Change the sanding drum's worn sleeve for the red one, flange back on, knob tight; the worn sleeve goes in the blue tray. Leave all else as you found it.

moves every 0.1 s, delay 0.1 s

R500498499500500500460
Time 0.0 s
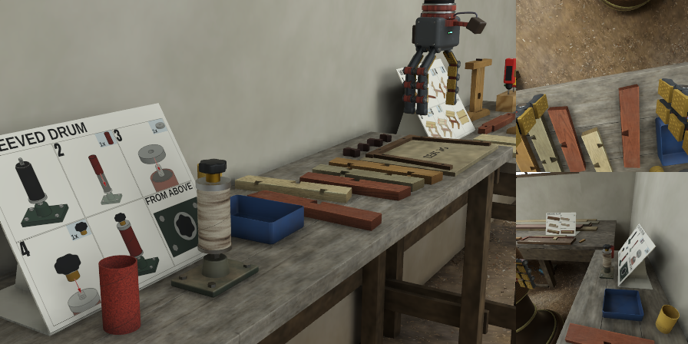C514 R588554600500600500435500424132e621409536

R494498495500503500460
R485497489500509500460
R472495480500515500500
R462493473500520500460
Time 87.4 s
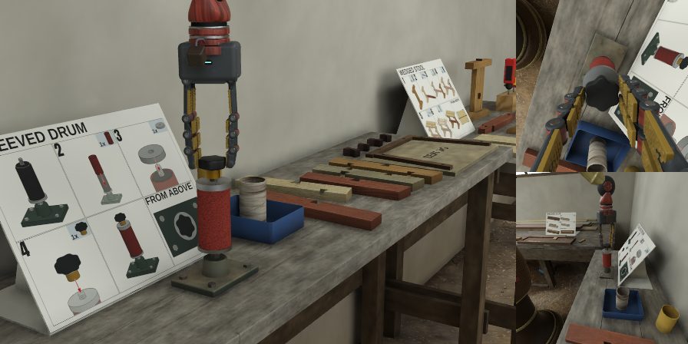C514 R483559532500600500403500523045e567431509

R501500500500560500500
R501500500500560500500
R501500500500559500500
R501500500500555500500
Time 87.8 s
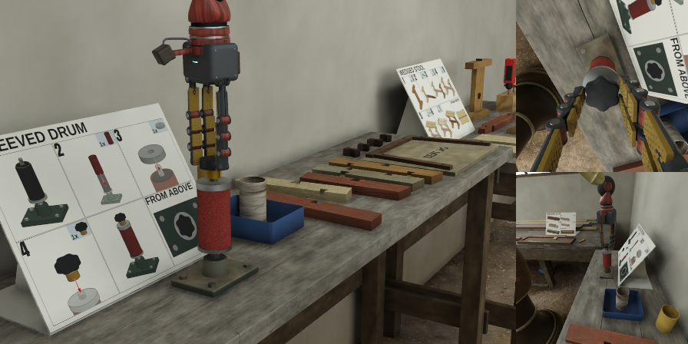C514 R483559532500600500451500587045e567431509

R501500500500537500500
hold
hold
hold
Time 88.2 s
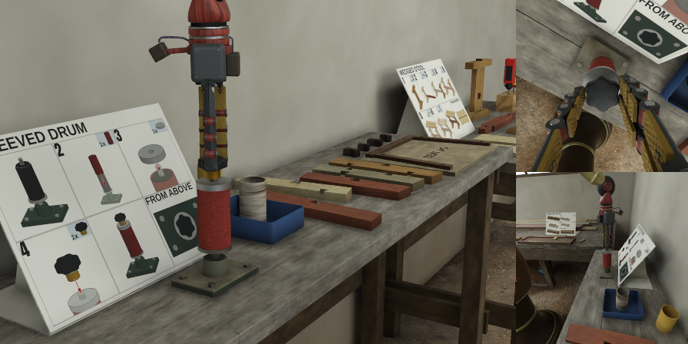C514 R483560532500600500501500600045e567431509

R501500500500500500512
hold
hold
hold
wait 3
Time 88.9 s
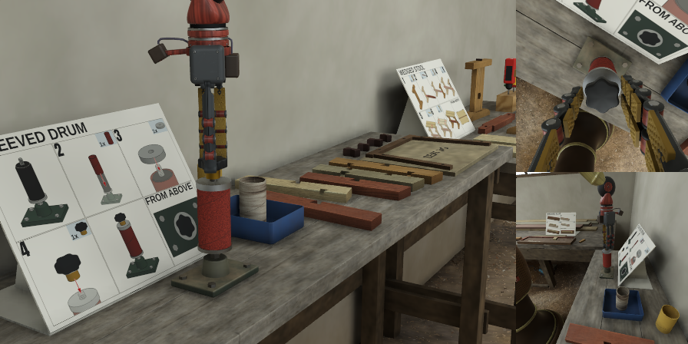C514 R483560532500600500501500600054e567431509

hold
R502497500
R502497500
R501496501500488500500
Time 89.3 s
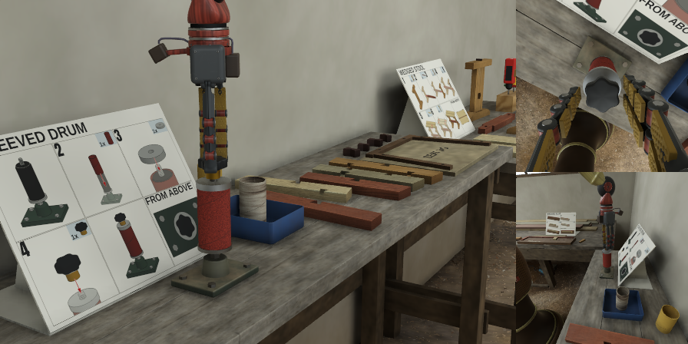C514 R483560532500600500501500600057e567431509

R501497501500467500500
R501497500500450500500
R502498500500443500500
R502498500500442501500
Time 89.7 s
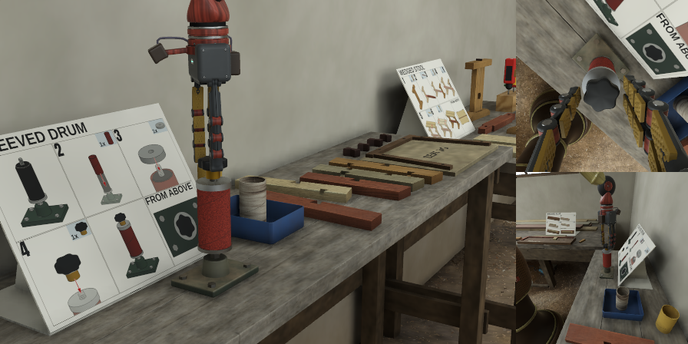C514 R483559533500600500463500593057e567431509

R502498500499442500500
R502498500500442500500
R501498500500443500500
R502499500500443500500
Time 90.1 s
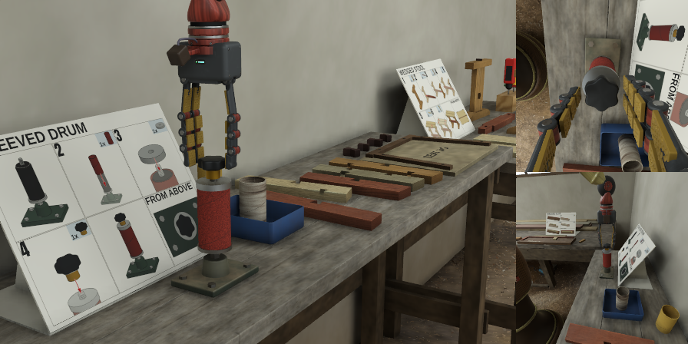C514 R483559533500600500407500537057e567431509

R502498500500442500500
R502498500500442500500
R501498500500442500500
R501498500500443500500
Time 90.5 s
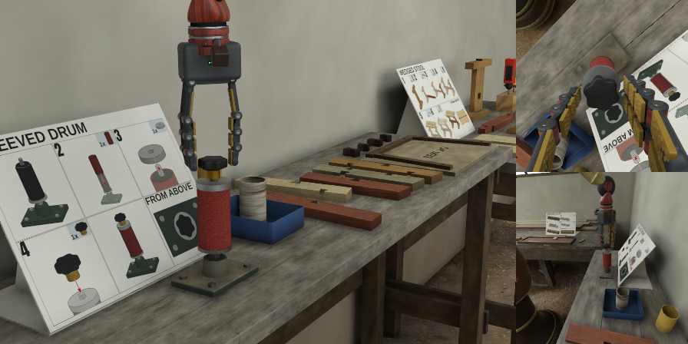C514 R483559532500600500409500459057e567431509

R502498500500443501500
R502498500500442501500
R502498500500442500500
R501498500500442500500
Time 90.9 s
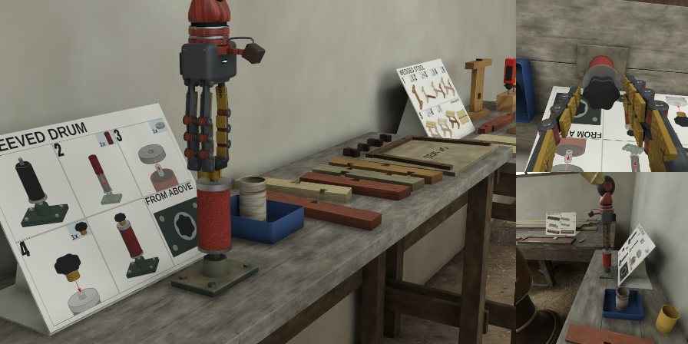C514 R483559532499600500466500406057e567431509

R501499500500442500500
R502498500500442500500
R502498500500443500500
R502498500500443501500
